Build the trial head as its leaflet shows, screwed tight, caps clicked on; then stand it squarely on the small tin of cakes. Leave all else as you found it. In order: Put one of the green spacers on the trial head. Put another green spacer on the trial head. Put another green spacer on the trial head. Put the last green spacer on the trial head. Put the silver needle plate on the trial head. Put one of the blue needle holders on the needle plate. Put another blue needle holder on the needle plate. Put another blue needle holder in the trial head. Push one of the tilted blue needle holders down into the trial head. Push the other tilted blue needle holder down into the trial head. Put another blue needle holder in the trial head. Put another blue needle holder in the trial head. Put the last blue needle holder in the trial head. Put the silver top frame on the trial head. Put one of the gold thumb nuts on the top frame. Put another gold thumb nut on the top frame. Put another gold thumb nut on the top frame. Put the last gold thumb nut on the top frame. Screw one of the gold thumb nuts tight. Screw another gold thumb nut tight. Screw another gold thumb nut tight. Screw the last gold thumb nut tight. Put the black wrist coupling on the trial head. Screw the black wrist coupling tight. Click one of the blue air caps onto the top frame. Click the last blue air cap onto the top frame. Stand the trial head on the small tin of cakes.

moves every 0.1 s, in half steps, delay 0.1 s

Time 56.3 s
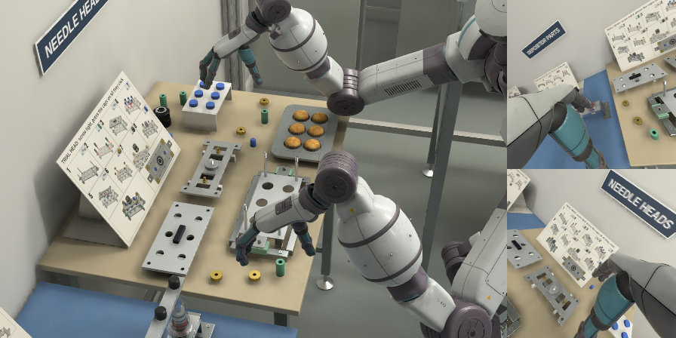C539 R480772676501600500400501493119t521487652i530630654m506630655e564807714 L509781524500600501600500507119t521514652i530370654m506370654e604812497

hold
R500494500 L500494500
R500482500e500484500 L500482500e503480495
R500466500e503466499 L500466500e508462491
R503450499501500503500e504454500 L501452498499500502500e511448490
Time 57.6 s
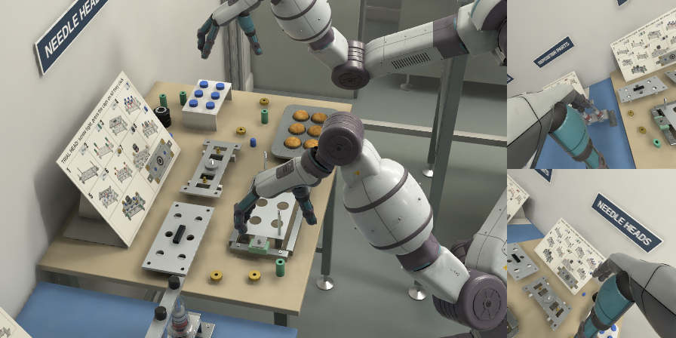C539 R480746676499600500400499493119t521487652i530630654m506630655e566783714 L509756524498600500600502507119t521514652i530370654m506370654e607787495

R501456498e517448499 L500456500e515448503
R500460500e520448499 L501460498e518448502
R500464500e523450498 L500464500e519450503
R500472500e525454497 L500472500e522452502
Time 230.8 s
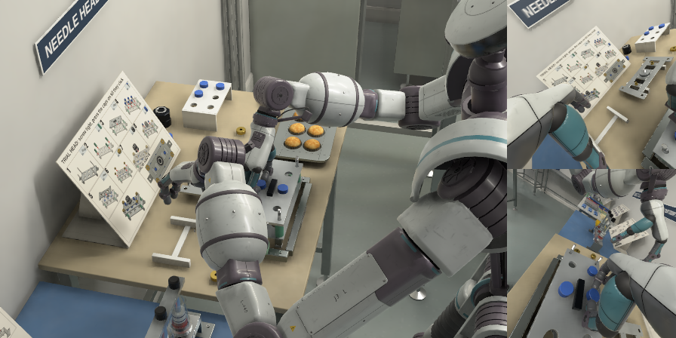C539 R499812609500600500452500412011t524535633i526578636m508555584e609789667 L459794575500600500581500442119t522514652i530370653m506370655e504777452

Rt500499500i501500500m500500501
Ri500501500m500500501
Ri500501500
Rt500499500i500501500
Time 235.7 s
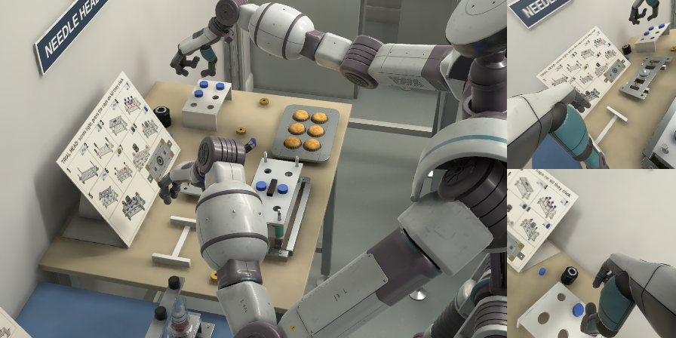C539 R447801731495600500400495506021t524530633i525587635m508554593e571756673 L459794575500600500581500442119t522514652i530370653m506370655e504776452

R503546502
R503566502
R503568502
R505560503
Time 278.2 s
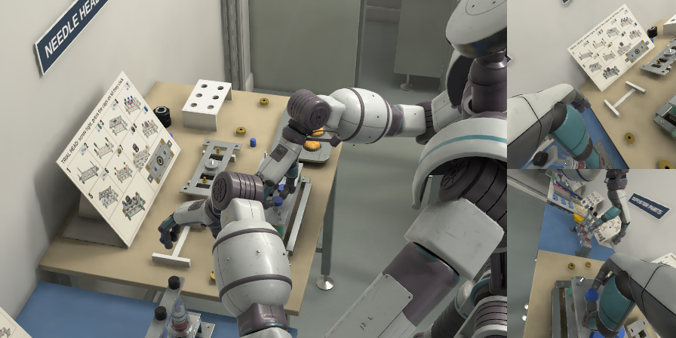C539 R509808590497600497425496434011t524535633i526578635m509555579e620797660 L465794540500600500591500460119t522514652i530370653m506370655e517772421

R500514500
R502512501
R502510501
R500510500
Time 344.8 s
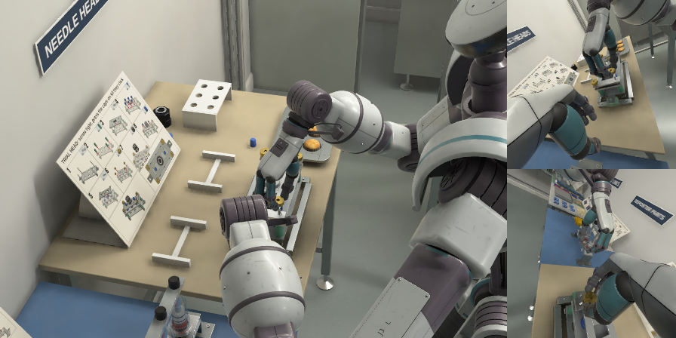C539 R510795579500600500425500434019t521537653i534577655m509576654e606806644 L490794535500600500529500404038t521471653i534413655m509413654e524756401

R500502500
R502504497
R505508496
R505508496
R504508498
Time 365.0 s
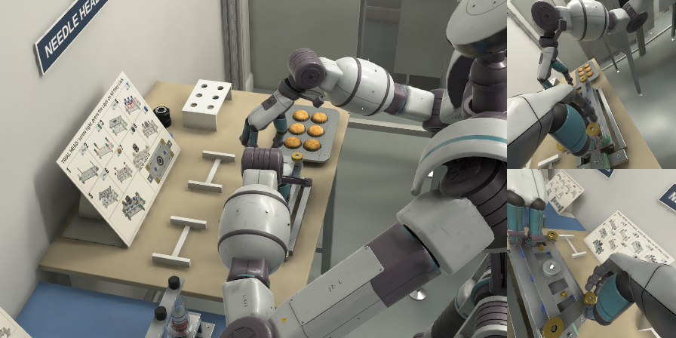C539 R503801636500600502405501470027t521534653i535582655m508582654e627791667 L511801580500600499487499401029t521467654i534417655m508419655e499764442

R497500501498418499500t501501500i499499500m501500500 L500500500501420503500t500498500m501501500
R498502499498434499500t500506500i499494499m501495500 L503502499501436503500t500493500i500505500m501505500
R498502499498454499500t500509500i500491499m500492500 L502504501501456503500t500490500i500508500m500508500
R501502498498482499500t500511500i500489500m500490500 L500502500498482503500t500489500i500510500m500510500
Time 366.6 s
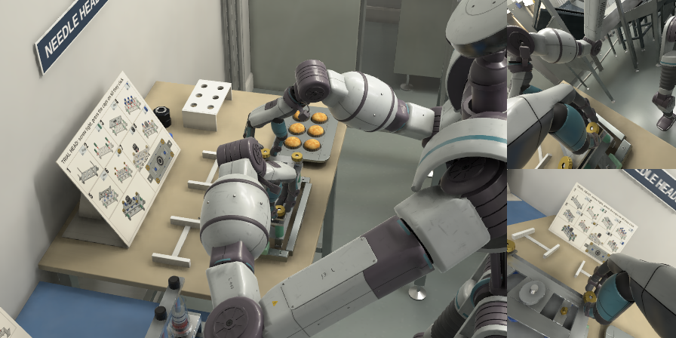C539 R503802636500600498404500530020t521538652i534579654m509577654e626802654 L511801580499600501433500426019t522462653i534422655m509423655e493759451

R500498500503522499500 L500500500498522499500
Rt501510497i498494498m500497499 Lt500489497i498506498m499506498
Rt501508498i499495499m500499500 Lt500490497m499505498
Rt501510498i499494499m500498500
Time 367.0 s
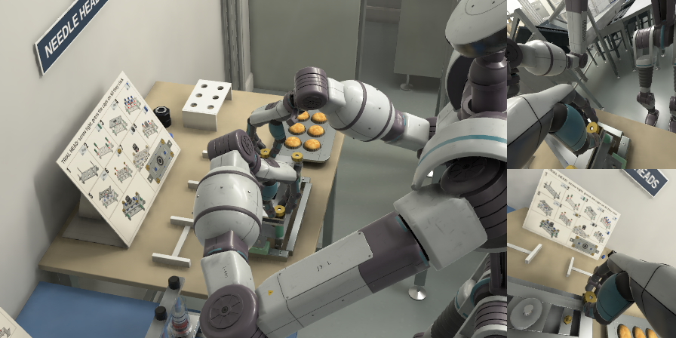C539 R503802636499600499412500548020t521538652i534579654m509577654e622805650 L511801580500600500420500440019t522462654i534422655m509423655e491759456

Rt501509498i499494499m500498499 Lt500491498i499506499
R499498502501490498500t501504499i499498499m500499499 L500498500500492500500t500496499i500502499m500502499
R497498501501478498500t500500499i500500499m500500499 L500498500500478500500t500500501i501500500m501500500
R497498501500456500500t500499500i500501500m500501500 L500498500500456500500t500501500i500499500m500499500
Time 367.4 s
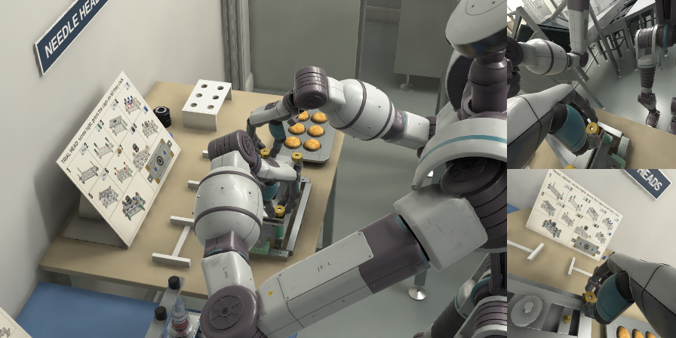C539 R502802636500600500410500543021t522537653i534580654m509577654e622805650 L511801580500600500423500437021t522463653i534422655m508423655e491759456

R499496502500436500500i500501500 L501498498500436500500m500499500
R501498503500424500500t499500500i500502500m500502500 L501498498502424501500i499499500m500499500
R499498502499418502500t499499500i500503500m500503500e522452557 L501500498502420501500t501502500i499498500m500498500
R499500502497416501500t499494499i500506500m500507500 L501500498502418501500t501506500i500494500m500494500
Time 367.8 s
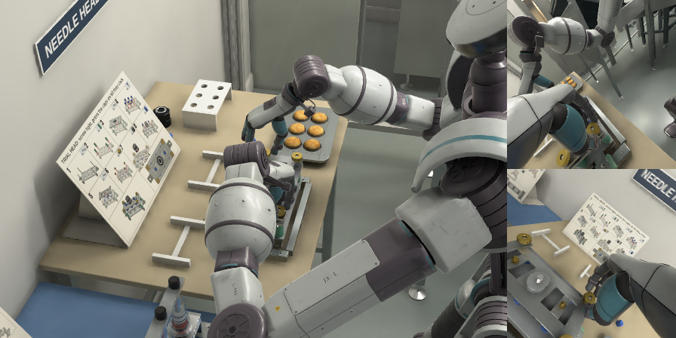C539 R502801636501600501400501504024t522535653i534581654m509579654e627797661 L511801580500600499455499411024t521465654i534420655m509422655e495760447

R500502500497416501500t500494500m500507501e491456544 L503500499502416501500t500508500i500492500m500492500
R497500501497416501500 L502500501502416501500t500505500i500495500
R497502501498418499500e459468526 L502502501501420503500
R499502502498422499500t500501500m500499500 L503502499501424503500t500495500i500503500m500502500
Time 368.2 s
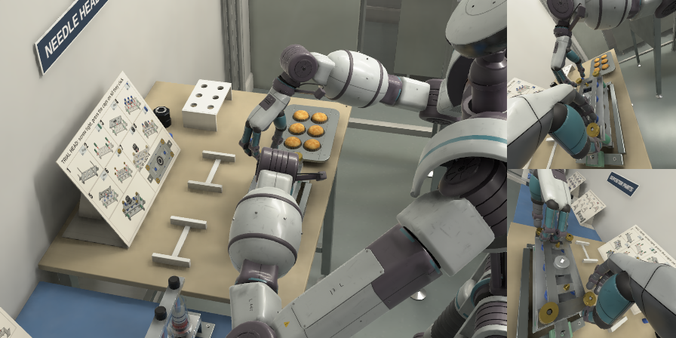C539 R503801636499600501421500439037t521530653i534587654m509586654e626787671 L511801580501600500523499403038t522472654i534413655m509414655e500766442

R500502500497438498500t500505500i500496500m500495500 L502502501501438503500t500491500i500507500m500506500
R500502500497460498500t500508500i500493500m500492500 L500504500501460503500t500489500i500510500m500509500
R498502499498488499500t500510500i500490500m500490500 L501502498499488502500m500510499
R499502497500514500500t500510500i500489500m500495500 L501502498499514502500t500500499i500507499m500506499
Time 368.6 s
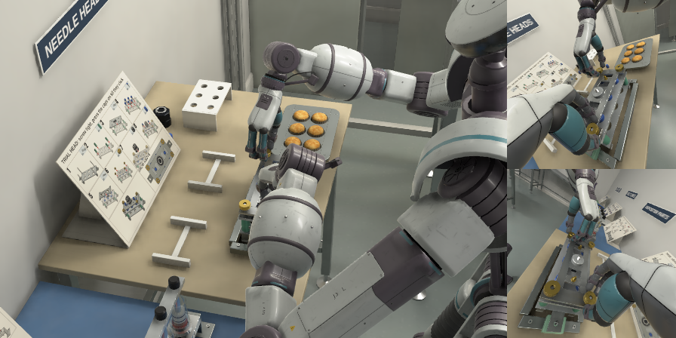C539 R503802637500600500450500413025t521535653i534582654m509580655e617783674 L511801580501600501558500418024t521465654i534421655m509421655e505775447

R501500498500542500500t500497500i500499500m501500500 L500502500499542502500i500503499m500502500
R502500501498564499500t501503499i499500499m500499499e546520487 L500502500499564502500t500492498i500505499m500501499
R500500500500576500500t503509497i498498498m500496498 L500500500500578500500t500485497i499506498m500503498
R500500500499582502500t502514496i499495498m499493497 L498500499499582497500t501481496i499508498m500506498
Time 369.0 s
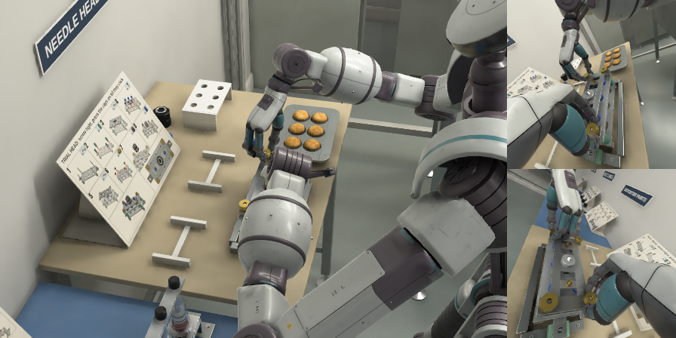C539 R503802637501600500423500436022t521536653i534579654m509578655e623785672 L511801580499600499526500403021t522464653i534423655m509423654e502770443

R500500500499584502500i499495499e532540466 L498500499499584497500m500506498
R500498500501584503500i499494499m500494498 L497500501501584498500t502484496
R500498500502584501500 L497500501500584496500i498509497
R500498500502582501500 L497500501499582497500
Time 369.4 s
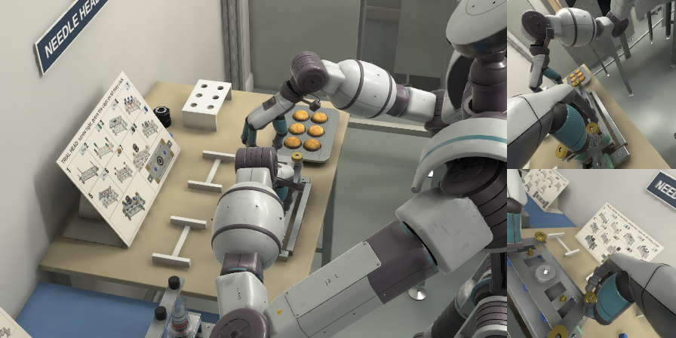C539 R503802636500600499400500493020t521538652i534579654m509577654e629793666 L511801579499600500464499407019t522462654i535423655m509423654e496759443

R500500500502578501500 L497500501499578497500
R500500500502562501500 L499500502499560497500
R500498500503540499500t501510497i499495498 L499500502498540499500t501487497i498508498
R500498500503512499500t500505499i500498499m500498499 L499498502497512501500t500494499i499503499m500502499
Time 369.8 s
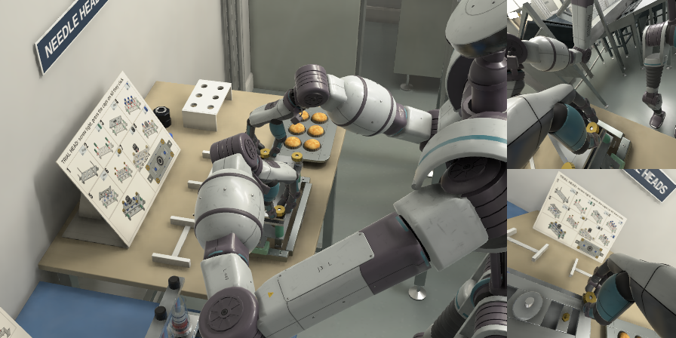C539 R502802636499600499409500542020t521537653i534578654m509577654e625802654 L511801580500600501424501435019t522462654i534422655m509423654e491757453

R500498500501486498500t500501500i500501500m500501500 L500498500498486499500t499500500i500499500m500499500
R500496500501458498500t500499500 L500498500500458500500t500501500
R500496500502436501500i500501500m500501500 L500498500500436500500i500499500m500499500
R499496502500422500500i500501500m500501500e531454556 L501498498500424500500t501501500
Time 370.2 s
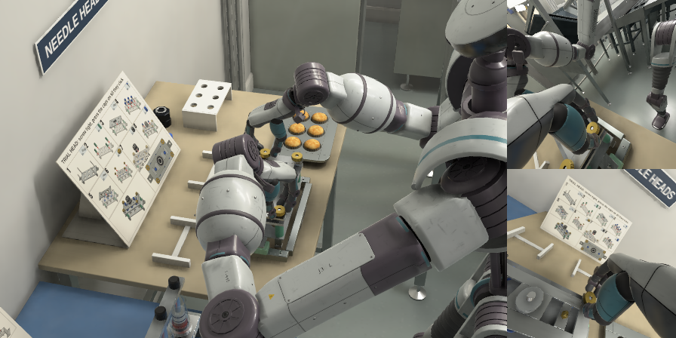C539 R502802636500600500403500526023t522535653i534580655m509578654e625800656 L511801580500600500436500423023t521464654i534420655m509421655e492757452

R499498502498418499500t500499500i500502500m500503500 L501498498500420500500t501502500i500498500m500498500
R497500501497416501500t500494500i500506500m500508500 L503500499502418501500t501505499i500494499m500495499
R500502500497416501500t500493500i500506500m500508500e492456545 L503502499502416501500t500508499i499491499m500491500
R499500502497416501500t500495500 L503500499502416501500t499506499i499494499m500494500
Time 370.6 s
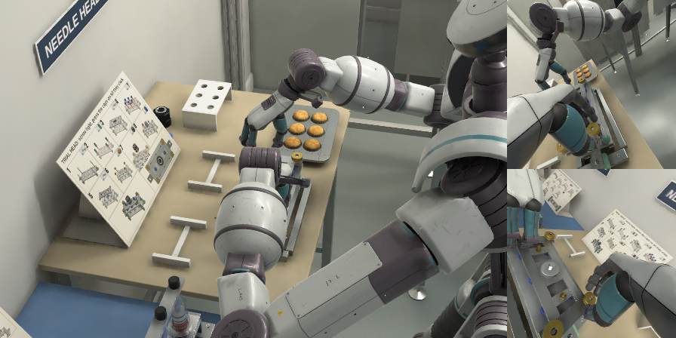C539 R503801636500600501406501466031t521532653i534584655m509584654e628790668 L511801579501600499492499400030t522467653i534416655m509418654e496759442

R499500502498418499500e459470523 L502500501501418503500t499503500
R497500501498422499500t500502500i500499500m500499500 L502502501501424503500t500497500i500501500m500501500
R498504499498438499500t500505500i500495500m500495500 L502502501501440503500t500493500i500505500m500505500
R500504500498460499500t500509500i500492500m500492500 L500504500501460503500t500490500i500508500m500508500
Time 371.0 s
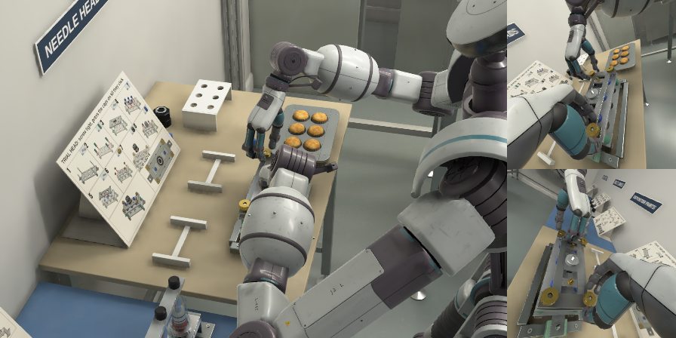C539 R503801637500600501441500419036t521530653i534586655m509586654e621783674 L511801580501600500548499412037t522470653i534413654m509414654e501769444

R500500500498488499500t500510500i500490500m500490500 L502502501501488503500t500489500i500510500m500510500
R499500497498514499500t500510500 L503500499499514502500t500502500i500511500m500505500
R501500498500542500500t500497500i499500500m500498500 L501502498499542502500i500504500m500505500
R500500500500564500500t501503499i499498499m500499499 L498502499499564502500t500496499i500500499m500502499
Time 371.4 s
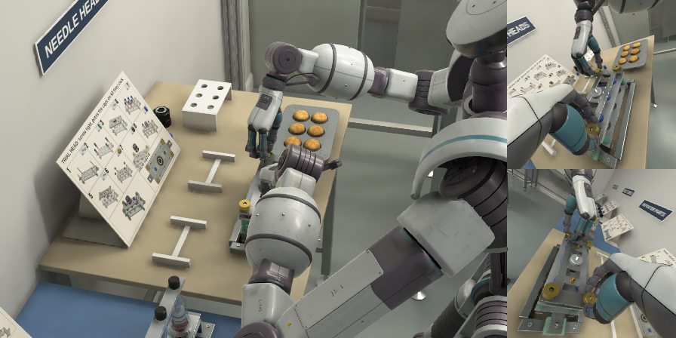C539 R502802636500600500442500418021t520536654i534578655m509578655e618782674 L511801580500600500550500413023t521466654i534423655m509422655e503772446

R500500500499576502500t502509497i499496498m499496498e549526484 L500502500500578500500t500489498i499502498m500504498
R502500501499582502500t502514496i499493498m499494497 L500500500499582497500t501484496i499505498m499505497
R502500501499584502500 L500500500499584497500t501485496i499507498m499506497
R500498500501584503500t502513497i499493498m500494498e514544457 L498500499499584497500
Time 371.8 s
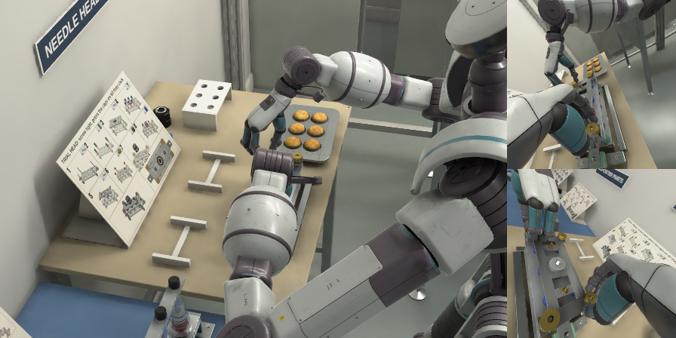C539 R503802636501600500407501462020t521538653i534578655m508577654e628786672 L511801580499600499495499400020t522463653i534422654m509424654e498761442

R500498500501586503500 L500498500500584496500t501487497
R500498500502584501500i499492498 L500498500500582496500
R500500500500578500500m500495498 L499500502499578497500
R500498500502562501500 L500500500498560499500
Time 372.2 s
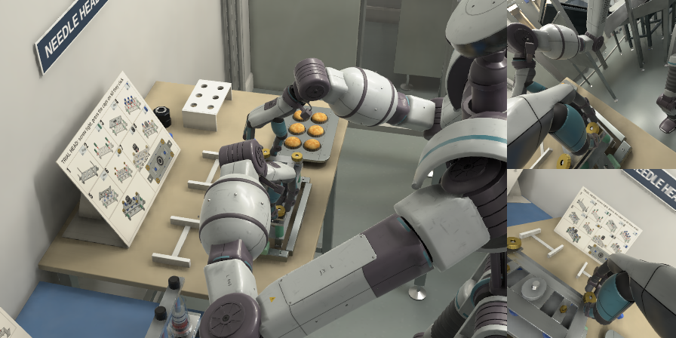C539 R502802636500600499403500523019t521537653i534578655m509576654e628797661 L511801580500600500438500422019t522462653i534422654m508424654e492755448

R501498498503540499500t502511497i499494498m500496498 L500498500498538499500t500489497i499506498m500505498
R500498500503512499500t501505499i499498499m500499499 L500498500498512499500t500496499i499503499m500502499
R500496500503486499500t501500500i500501500m500501500 L500496500498486499500t499500500i499500500m500499500
R500496500502458501500t500499500 L501496498500458500500t500501500i500499500
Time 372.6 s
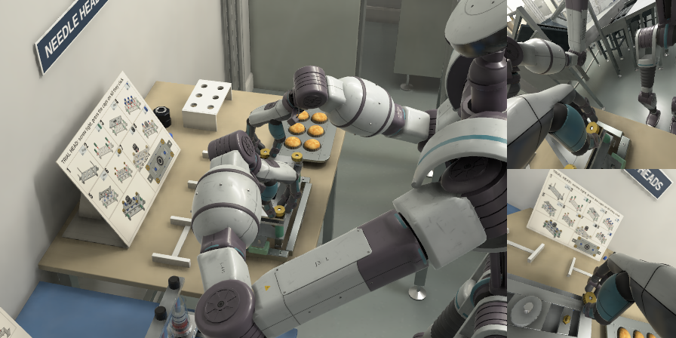C539 R502802636500600500410500543021t521536653i534578654m509577654e623802654 L511801580500600500422500437020t522463653i534421654m508423654e490754455

R500496500500436500500i500501500m500501500 L501496498500436500500
R500498500500424500500t499500500i500501500m500501500 L501498498500424500500t501501500i500499500m500499500
R499498502500420500500t499498500i500502500m500502500 L500498500502420501500t501502500i500498500m500498500
R499500502499420502500t500494500i500506500m500508500e507452548 L502500501502420501500t500506500i500494500m500493500
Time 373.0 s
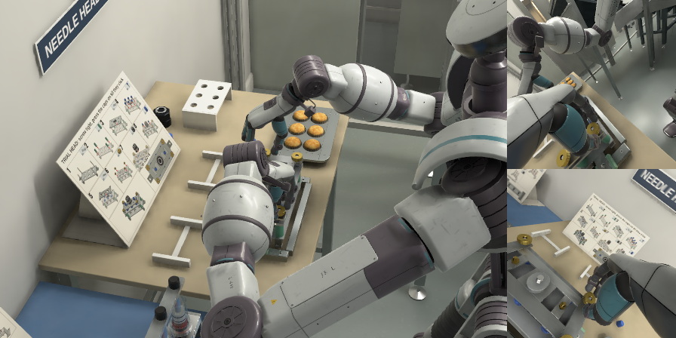C539 R503801636500600501400500497024t521535653i534580655m509578654e628794664 L511801579500600499461499408024t522465653i534419654m508421654e493755446

R499500502497418501500t500493500i500507500m500510500 L503500499502420501500t500506500i500493500m500492500
R500502500498418499500t500496500m500507500e476464530 L503502499502418501500i500496500m501494500
R497498501498420499500 L502500501501420503500t500502500
R497502501498422499500t500502500i500499500 L502500501501422503500t500498500
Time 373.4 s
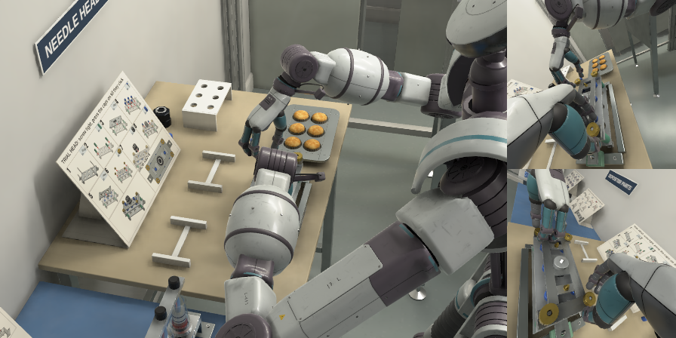C539 R503801636500600501420501440038t521529653i534587655m509588654e627784674 L511801579501600499520499402037t522470653i534413654m509414654e498761441

R499502502498436499500t500506500i500495500m500497500 L500502500501436503500t500494500i500503500m500504500
R500502500498456499500t500509500i500492500m500493500 L502502501501456503500t500491500i500507500m500507500
R500502500498482499500t500511500i500490500m500490501 L502502501501482503500t500490500i500510500m500510500
R500502500498510499500t500510500i499494500m500489500 L502502501501508503500t500497500i500511500m500511500
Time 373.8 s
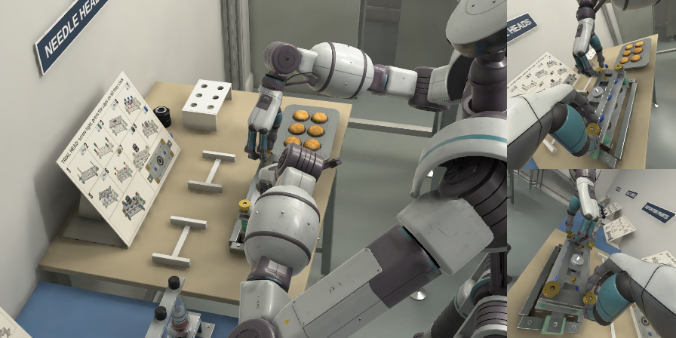C539 R503802636499600501449500414029t521534653i534582655m509585654e618780676 L511801580501600500556499417029t522466653i534416655m509417654e502770446

R500500500498536499500t500500499i499499500m500501500e526514493 L500502500499536502500i499499500m500499500
R500500500498560499500t502506498i499497499m500501499 L498502499499560502500t501494498i499498499m500498499
R500500500500574500500t503511496i499494498m500499498 L498502499500574500500t501488496i499501498m500500497
R500498500501580503500t503515496i499493498m500495498 L497500501501580498500t500487496i499504498m500504498
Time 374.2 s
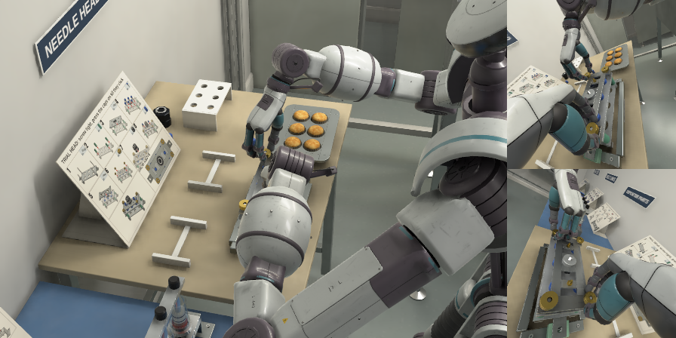C539 R503802637501600499430500429023t520536653i534579655m509580654e623782675 L511801580500600499535499406023t522464653i533420654m509421654e500766443

R500500500501580503500t503513496e535534472 L496498502502580497500t499487497i499506499m499506499
R500498500499580502500t503514497i499491498m500496499 L496498502502580497500t499489497m499506499
R498498499499582502500 L496498502499580497500
R498498499502580501500 L496498502499580497500
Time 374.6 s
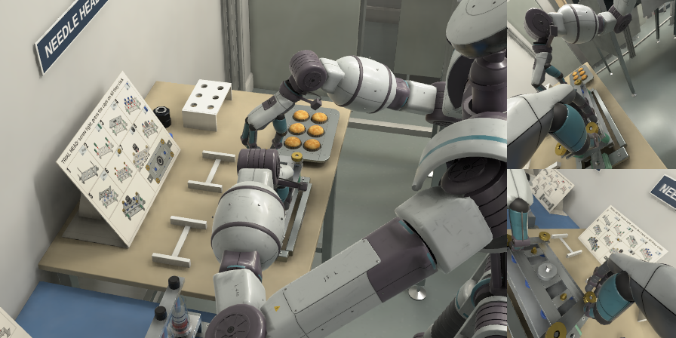C539 R503802636501600499401500488020t520538653i534579655m509578654e630788670 L511801579499600500469500405020t522462653i533421654m508422654e494755442

R498500499502578501500t503514496 L498500503499578497500t499488497
R498500499502568501500 L498500503499568497500
R500498500503550499500 L498500503498550499500
R500498500501530498500 L501498503498530499500
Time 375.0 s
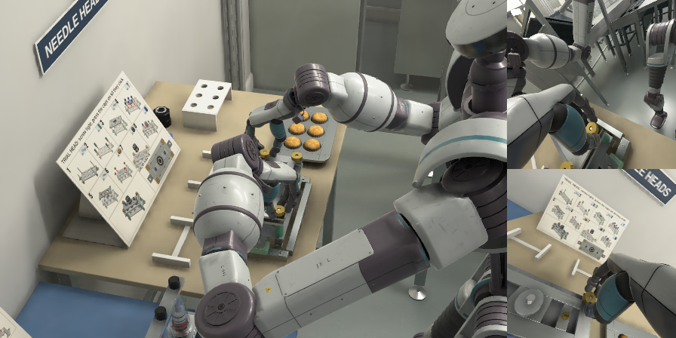C539 R502802636500600499408500540020t520538653i535578655m509577654e626798659 L511801579500600500425500434020t522462653i533421654m508422654e490753452

L501498503
hold
L501500503500500500500
hold
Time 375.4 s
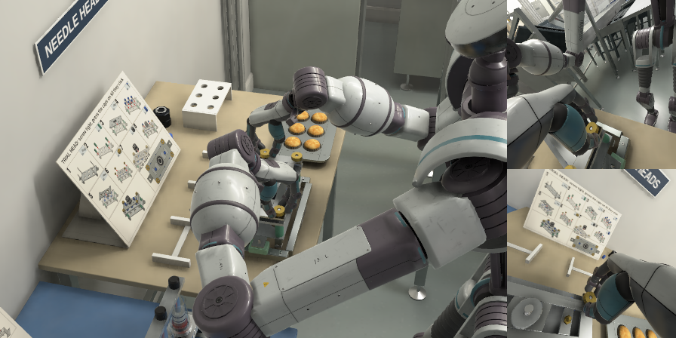C539 R502802636500600499412500547020t520538653i535578655m509577654e623801656 L511801579500600500420500440020t522462653i533421654m508422654e489752456

hold
R497498501502490501500t503511497i498493497m500498499 L501498503500488500500t498491498i500504499m500503499e499492490
R497498501502474501500t501504499i499497499m500499500 L501498503500474500500t499497499i500502499m500501499
R500498500500452500500t499500500i500501500m500501500 L499498502500452500500t501500500i500499500m500499500
R500496500500432500500t499500500 L502498501500434500500t501501500
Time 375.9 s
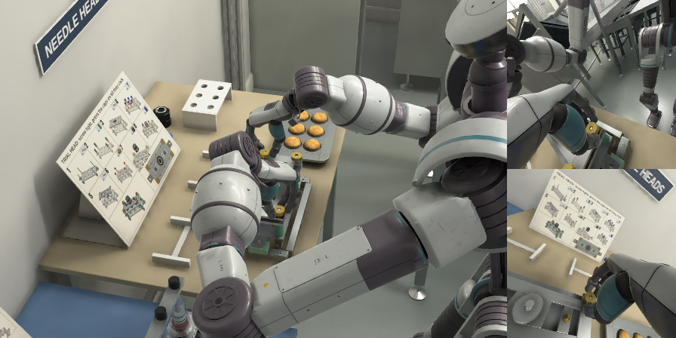C539 R502802636500600501408500539020t521537653i534579655m509577654e624799658 L511801579500600500426500433021t521462653i534421654m508422654e489751453

R500496500500422500500t499500500i500501500m500502500e527452553 L501496498502424501500i499499500m500498500
R500498500498420499500t500499500i500501500 L503498499502422501500t501501500i500499500
R499500502497420501500t500498500i500503500m500503500 L503500499502420501500t501502500i500497500m500497500
R499502502497420501500t500494500i500507500m500507500 L500500500502420501500t500507499i500493500m500494500
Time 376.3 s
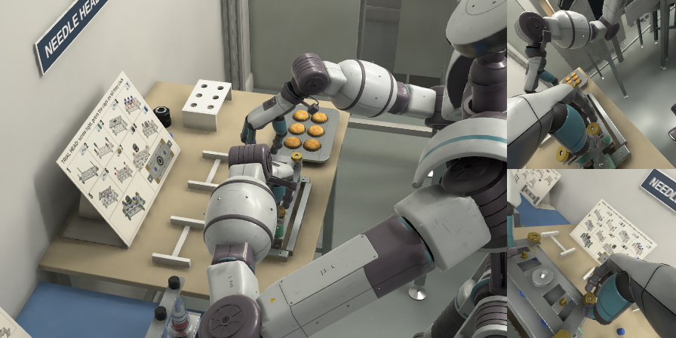C539 R502801636500600501400500493023t520536653i534580655m509579654e629789669 L511801580500600499464499407024t522464653i533419654m508421654e493752444

R499502502498420499500t501492500i500507500m500508501e473468528 L502500501502420501500t500506500i500494500m500494501
R499502502498420499500t501495500 L503502499501420503500t499504500
R498504499498422499500t501504500i499496500m500500501 L500502500501424503500t500499500i500501500m501500500
R500502500498440499500t501509500i499491499m500494500 L500500500501440503500t500494500i500505500m501505500
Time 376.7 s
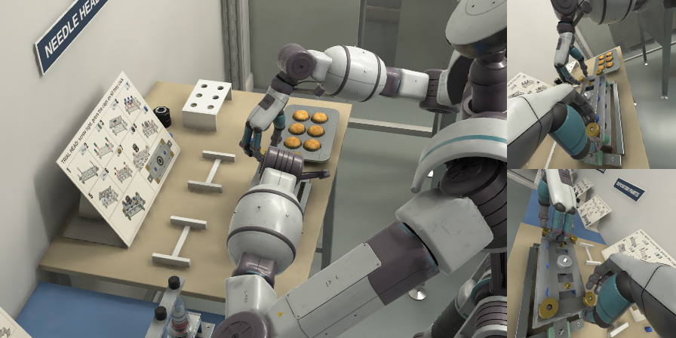C539 R503802636499600501426500433038t521529653i534587655m509587655e624781676 L511801580502600499530499405037t522471653i533413654m508414654e497761442

R500504500497460498500t501512500i499488500m500491500 L500502500500460504500t500491500i500508500m501508500
R501502498499488497500t500510500i500493500m500489500 L503502499500488504500t500489500i500510500m500510500
R499502497499514497500t500499500i500499500m500494500 L502502501499514502500t500502500i500510500m500505500
R501502498498542499500t500502499i500497499m500499499 L500502500499542502500i500505500m499500500
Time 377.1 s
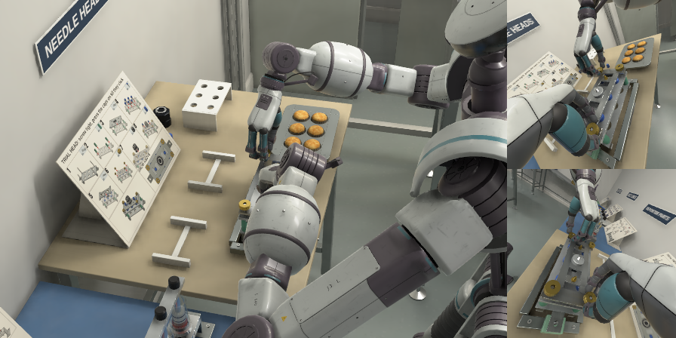C539 R503802637500600500449500414021t522537654i534578656m509579655e618779677 L511801580500600501557500418023t521465653i533421655m509421655e500768446

R500502500500564500500t501508497i499494498m500498498e549518491 L498502499500564500500t500495498i500500499m500503498
R500500500500576500500t502515496i499492498m500496498 L499500497500576500500t501488498i499502498m500505498
R500498500499580502500t502518495i499490497m500493497 L498500499498580499500t501483497i499505498m500507498
R500498500501580503500e533532474 L497498501499580497500t500486497i499507498
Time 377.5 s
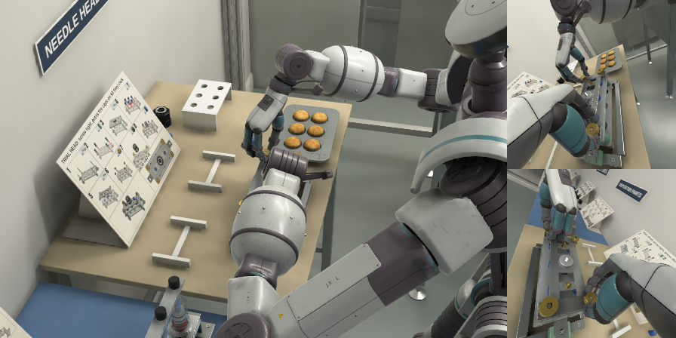C539 R502802636501600500419501442020t521537653i534577655m509578654e626782676 L511801580499600500518500402021t522464653i534422654m509423654e497759441

R500498500501580503500 L497500501500580496500
R500498500501582503500t503516496 L497500501500580496500
R500498500502582501500 L497500501499580497500m499506497
R500498500500578500500 L497500501498578499500
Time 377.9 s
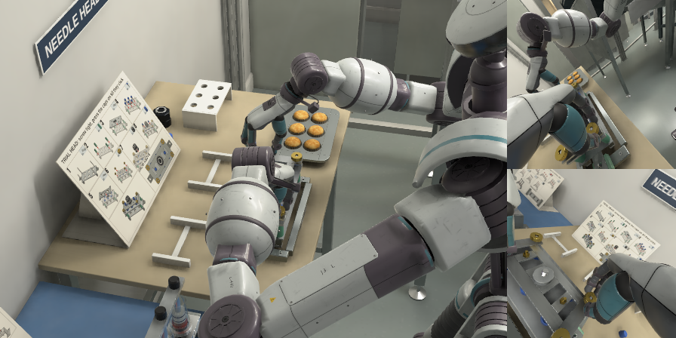C539 R502802636500600499400500498019t520538653i535576655m509578654e630790669 L511801580499600500460500409019t522463653i534423654m509423654e491750444

R500498500502564501500 L497500501498566499500
R500498500503546499500t503515496 L497498501499546497500t500488497m500506498
R500498500503518499500t502507498i499496499m500497499 L499498502498518499500t500494499i499503499m500503499
R500496500503490499500t499500500i499500500m500501500 L499498502500492500500t500501500i500501500m501500500
